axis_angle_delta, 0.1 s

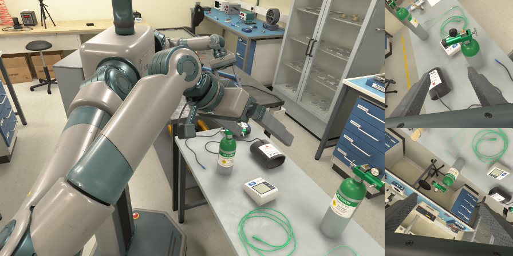R 470 -355 592, 69 31 -65, -65 66 -37, 128. L 443 350 373, 37 -63 -69, -93 -20 -31, 77. Base. Camera 358 -835 918, -7 82 -56, 99 11 4

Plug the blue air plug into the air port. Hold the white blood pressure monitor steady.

right position: 1.3 2.0 -3.6; rotation: -0.57 -0.09 0.82 11.0
left position: -1.4 -1.9 -5.8; rotation: 0.88 0.15 -0.45 10.0; gripper: 7.0
base: 0.0 0.0 0.0
